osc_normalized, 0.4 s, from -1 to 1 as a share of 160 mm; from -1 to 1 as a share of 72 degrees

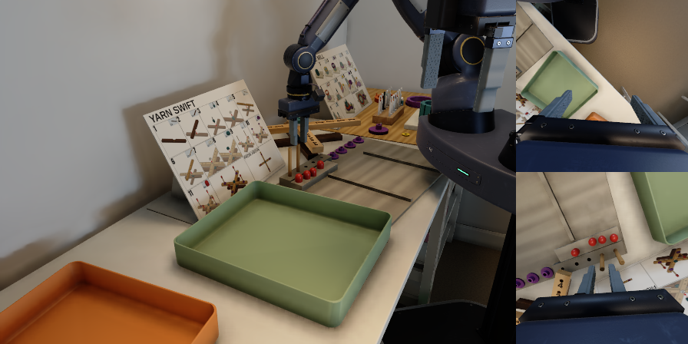R 477 -248 132, 0 0 -100, 91 43 0, 24. L 419 325 404, 0 0 -100, 0 100 0, 110. Base. Camera 749 803 540, -13 -90 -42, -99 16 -3

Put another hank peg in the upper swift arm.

[0.002, 0.003, -0.304, 0.004, 0.006, 0.000, 0.56, 0.002, 0.000, -0.001, 0.000, 0.000, 0.000, -1.00, 0.000, 0.000, 0.000]
